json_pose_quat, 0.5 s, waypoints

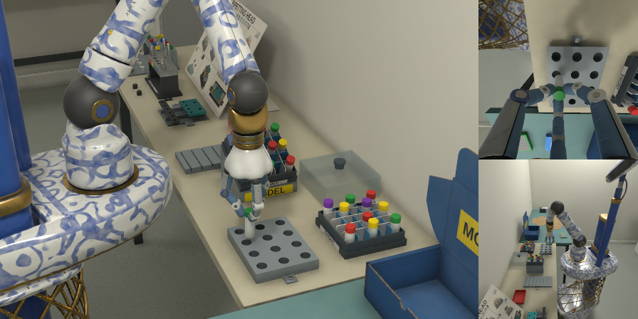R 236 -286 100, 0 0 -100, 69 -72 0, 15, tips 0 -14 147, 14 9 146, -14 8 146. Base. Camera -450 -1193 818, 52 71 -47, 80 -60 -2
{"arm": {"position": [0.236, -0.286, 0.100], "rotation": [0.002, -0.928, -0.372, 0.000], "gripper": 0.015, "thumb": [0.000, -0.014, 0.147], "index": [0.014, 0.009, 0.146], "middle": [-0.014, 0.008, 0.146]}, "base": [0.000, 0.000, 0.000]}

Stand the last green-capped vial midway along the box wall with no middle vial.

{"arm": {"position": [0.323, -0.324, 0.159], "rotation": [0.002, -0.968, -0.253, 0.000], "gripper": 0.000, "thumb": [0.000, -0.001, 0.140], "index": [-0.003, -0.002, 0.137], "middle": [0.002, -0.001, 0.137]}}
